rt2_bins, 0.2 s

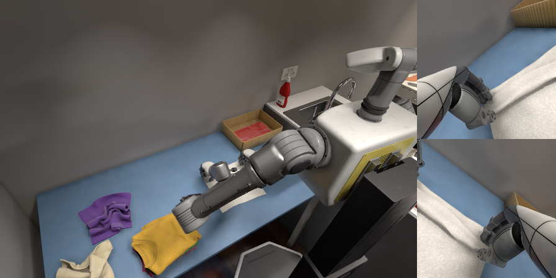R 502 58 39, 10 1 -99, 99 9 10, 18, tips 16 33 134, 25 68 135, 7 68 135, -11 69 131. L 495 281 39, 10 0 -99, -99 -7 -10, 22, tips 15 -32 134, 25 -70 135, 7 -70 135, -11 -70 132. Base. Camera -290 688 1081, 68 -33 -66, -40 -92 5

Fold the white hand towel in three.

0 131 129 128 128 142 128 192 128 127 128 128 130 128 128 130 128 128 131 128 130 128 128 127 141 127 188 128 130 128 128 127 128 128 126 128 128 126 128 128 128 128
